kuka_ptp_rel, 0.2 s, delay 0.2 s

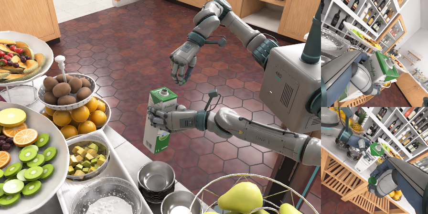R joints 135 58 75 118 76 73 -165, 498 -93 260, 13 5 -99, 87 48 14, 20, tips 15 28 122, 23 63 123, 6 64 122, -8 29 64, -17 31 56. L joints 115 54 64 116 -1 26 -4, 609 9 240, 30 -94 -17, -95 -30 -1, 60, tips 6 -11 121, 21 -85 123, 4 -87 123, -12 -90 119, -28 -92 103. Torso joints 790. Camera 824 726 833, -22 -75 -62, -96 29 0

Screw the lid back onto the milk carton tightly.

R: GRIP(4.3)
L: GRIP(44.8)
